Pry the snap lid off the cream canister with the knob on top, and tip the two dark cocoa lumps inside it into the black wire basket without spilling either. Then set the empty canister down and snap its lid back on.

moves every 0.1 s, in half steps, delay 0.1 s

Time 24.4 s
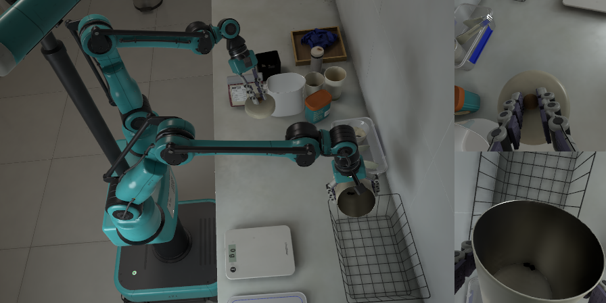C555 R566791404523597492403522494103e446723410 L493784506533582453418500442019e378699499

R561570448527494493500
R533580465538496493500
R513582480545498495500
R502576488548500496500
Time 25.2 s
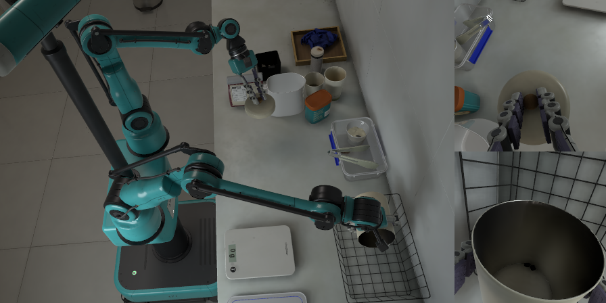C555 R576816393527590534404528502103e457738394 L493784506533582453418500442019e378699499

R496530489540500497500
R496524491534500499500
R497516493527500498500
R497506497519500499500
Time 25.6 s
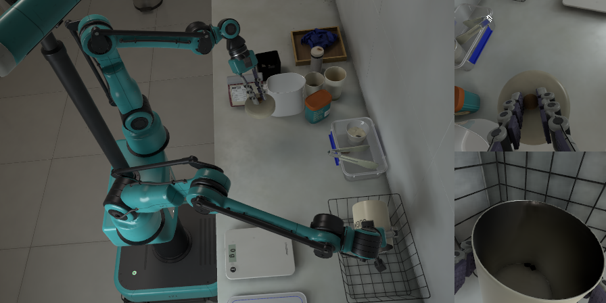C555 R576822391528579554404528509103e459745388 L493784506533582453418500442019e378699499

R496498501513500499500
R497494503509500501500
R497492503508500499500
R499492503508500499500
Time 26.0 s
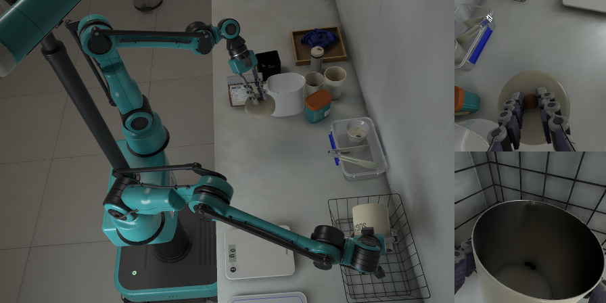C555 R576822391528576559404527511103e460747386 L493784506533582453418500442019e378699499

R499492503508500499500
R499492503509498501500
R497492503509498501500
R497492503508500499500
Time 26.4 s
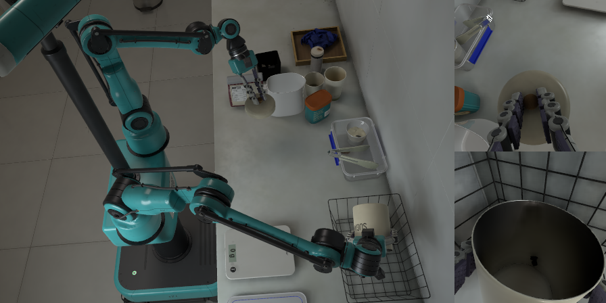C555 R576822391528573562404527512103e461749385 L493784506533582453418500442019e378699499

R497492503508500499500
R497492503508500499500
R497492503508500499500
R499492503508500499500
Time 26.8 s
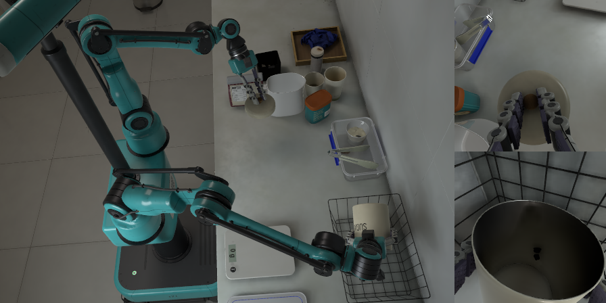C555 R576821392528569566404527513103e461750384 L493784506533582453418500442019e378699499

R499492503508500499500
R498492505508500499500
R498492505509500501500
R498494505509500501500
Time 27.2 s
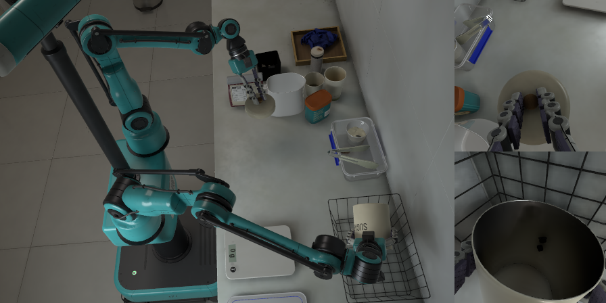C555 R576821392529566569405526514103e461751384 L493784506533582453418500442019e378699499

R499492503508500499500
R499492503508500499500
R497492503506500500500
hold
